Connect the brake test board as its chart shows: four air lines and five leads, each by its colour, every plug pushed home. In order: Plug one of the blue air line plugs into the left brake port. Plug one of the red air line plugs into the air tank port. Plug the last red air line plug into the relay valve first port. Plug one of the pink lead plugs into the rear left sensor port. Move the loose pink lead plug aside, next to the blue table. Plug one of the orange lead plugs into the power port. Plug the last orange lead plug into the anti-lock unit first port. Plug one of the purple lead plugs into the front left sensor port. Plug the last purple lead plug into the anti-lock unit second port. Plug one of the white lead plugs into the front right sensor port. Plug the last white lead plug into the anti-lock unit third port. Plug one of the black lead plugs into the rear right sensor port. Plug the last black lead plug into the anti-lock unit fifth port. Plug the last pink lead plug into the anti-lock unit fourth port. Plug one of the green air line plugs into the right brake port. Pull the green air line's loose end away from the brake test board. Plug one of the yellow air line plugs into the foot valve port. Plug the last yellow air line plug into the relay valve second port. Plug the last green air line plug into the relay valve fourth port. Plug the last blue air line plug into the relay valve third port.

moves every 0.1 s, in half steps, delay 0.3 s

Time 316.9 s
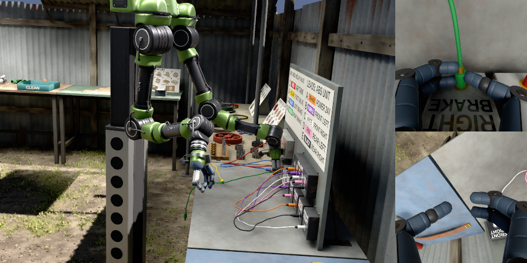C513 R513639611524596489542500591025t500479630i512520631m488520631e443601689 L611673764514599497515501599006t500512627i512489630m488488631e520595773

hold
hold
hold
hold
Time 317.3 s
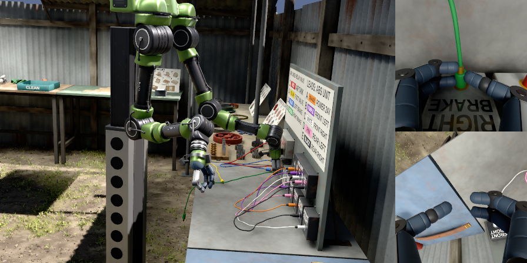C513 R513639611524596489542500591025t500479630i512520631m488520631e443601689 L611673764514599497515501599006t500512627i512489630m488488631e520595773

hold
hold
hold
hold
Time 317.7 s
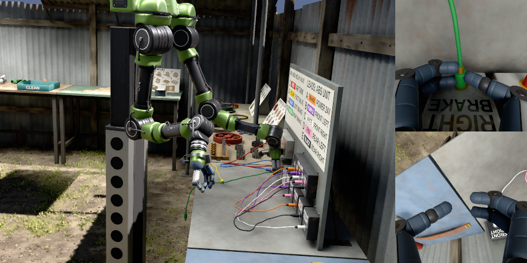C513 R513639611524596489542500591025t500479630i512520631m488520631e443601689 L611673764514599497515501599006t500512627i512489630m488488631e520595773

hold
hold
hold
hold
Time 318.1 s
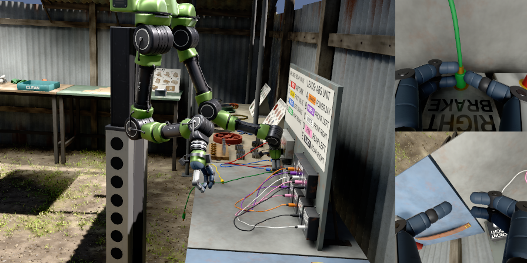C513 R513639611524596489542500591025t500479630i512520631m488520631e443601689 L611673764514599497515501599006t500512627i512489630m488488631e520595773

hold
hold
hold
hold
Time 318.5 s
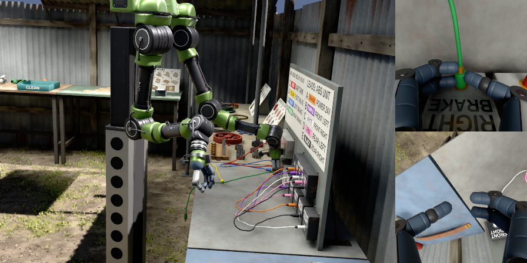C513 R513639611524596489542500591025t500479630i512520631m488520631e443601689 L611673764514599497515501599006t500512627i512489630m488488631e520595773

hold
hold
hold
hold
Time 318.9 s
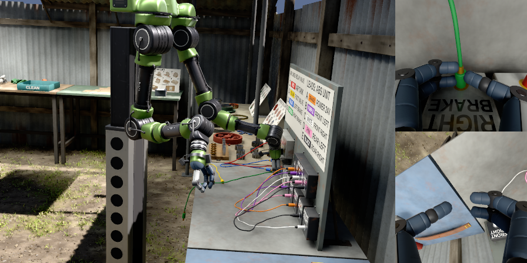C513 R513639611524596489542500591025t500479630i512520631m488520631e443601689 L611673764514599497515501599006t500512627i512489630m488488631e520595773

hold
hold
hold
hold
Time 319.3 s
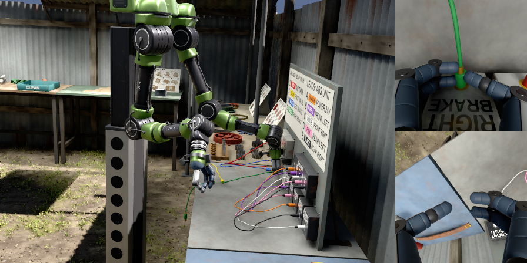C513 R513639611524596489542500591025t500479630i512520631m488520631e443601689 L611673764514599497515501599006t500512627i512489630m488488631e520595773

hold
hold
hold
hold
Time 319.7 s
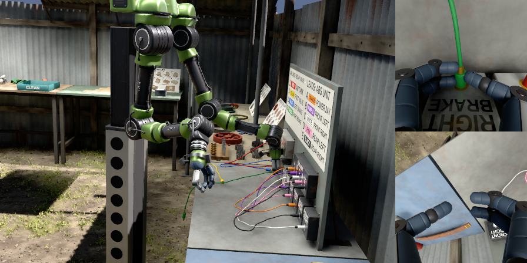C513 R513639611524596489542500591025t500479630i512520631m488520631e443601689 L611673764514599497515501599006t500512627i512489630m488488631e520595773

hold
hold
hold
hold
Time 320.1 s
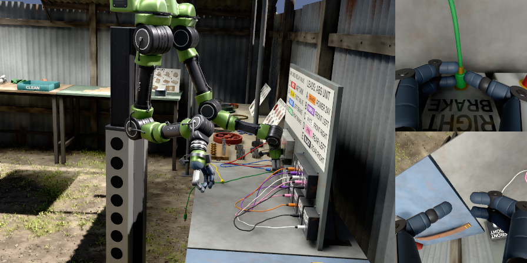C513 R513639611524596489542500591025t500479630i512520631m488520631e443601689 L611673764514599497515501599006t500512627i512489630m488488631e520595773

hold
hold
hold
hold
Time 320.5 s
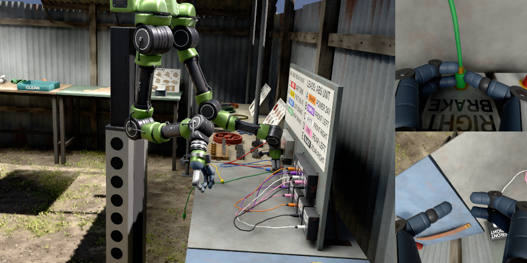C513 R513639611524596489542500591025t500479630i512520631m488520631e443601689 L611673764514599497515501599006t500512627i512489630m488488631e520595773

hold
hold
hold
hold
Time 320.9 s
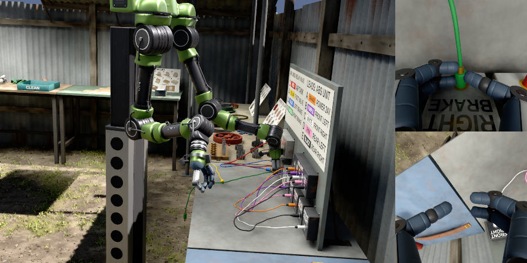C513 R513639611524596489542500591025t500479630i512520631m488520631e443601689 L611673764514599497515501599006t500512627i512489630m488488631e520595773

hold
hold
hold
hold
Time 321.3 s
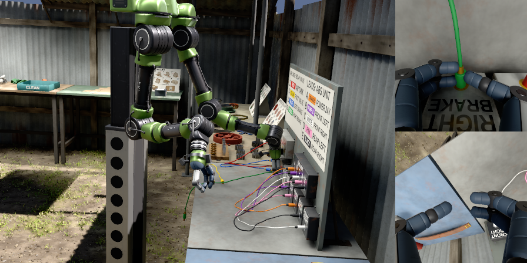C513 R513639611524596489542500591025t500479630i512520631m488520631e443601689 L611673764514599497515501599006t500512627i512489630m488488631e520595773

hold
hold
hold
hold
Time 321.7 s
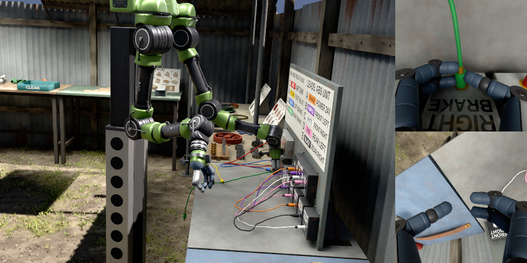C513 R513639611524596489542500591025t500479630i512520631m488520631e443601689 L611673764514599497515501599006t500512627i512489630m488488631e520595773

hold
hold
L497498501
hold
